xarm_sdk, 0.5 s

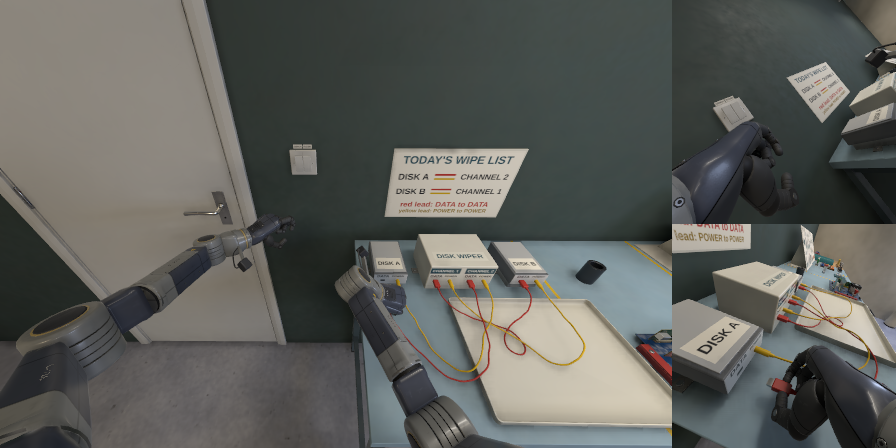R 587 -154 33, 37 0 -93, -1 -100 0, 5, tips 18 33 106, 18 59 109, 7 45 63, -10 43 56, -22 42 51. L 730 148 174, 47 -53 -71, -47 53 -71, 15, tips 17 -25 106, 17 -69 107, 6 -43 75, -10 -40 66, -21 -39 60. Base. Head 0 37. Camera 121 1 685, 79 0 -61, 0 -100 0
right.set_servo_cartesian([586.9, -153.6, 33.3, -179.9, -21.7, -0.6])
right.set_gripper_position(43)
right.move_thumb(18.3, 32.5, 106.4)
right.move_index(18.0, 59.5, 108.5)
right.move_middle(6.7, 45.4, 62.7)
right.move_ring(-9.9, 42.9, 56.0)
right.move_little(-21.9, 42.0, 50.6)
left.set_servo_cartesian([729.6, 148.0, 174.4, -134.9, -0.1, -138.2])
left.set_gripper_position(137)
left.move_thumb(17.2, -25.4, 105.9)
left.move_index(17.2, -68.5, 107.5)
left.move_middle(5.9, -43.2, 74.5)
left.move_ring(-9.9, -40.2, 66.0)
left.move_little(-21.3, -38.8, 59.9)
base.move(0.0, 0.0, 0.0)
head.move(0.1, 37.3)

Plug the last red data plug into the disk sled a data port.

right.set_servo_cartesian([620.3, -151.8, 34.8, -181.9, -24.7, 2.1])
right.set_gripper_position(0)
right.move_thumb(18.8, 41.5, 102.4)
right.move_index(20.4, 49.5, 102.4)
right.move_ring(-10.0, 43.1, 56.0)
right.move_little(-21.6, 42.0, 50.5)
left.set_servo_cartesian([729.9, 147.9, 174.1, -134.9, -0.2, -138.2])
left.set_gripper_position(138)
left.move_index(17.1, -68.6, 107.5)
left.move_middle(5.9, -43.3, 74.7)
left.move_ring(-9.8, -40.3, 66.6)
left.move_little(-20.5, -38.8, 59.9)
